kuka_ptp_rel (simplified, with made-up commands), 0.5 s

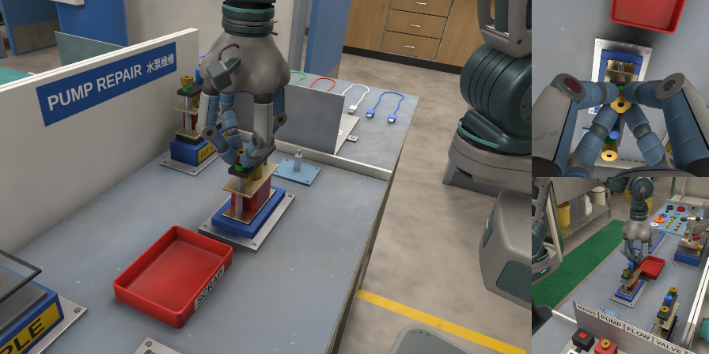R joints -21 -23 15 101 0 65 66, 487 318 142, 0 0 -100, 92 -38 0, 14, tips 0 -16 157, 17 0 157, 0 17 157, -16 0 157. Torso joints 537. Camera 187 699 408, 47 -70 -54, -80 -60 7

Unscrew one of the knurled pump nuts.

PTP_REL {A1 7.04, A2 -9.97, A3 1.74, A4 -2.46, A5 0.60, A6 0.49, A7 -61.97}
GRIP(0.0)
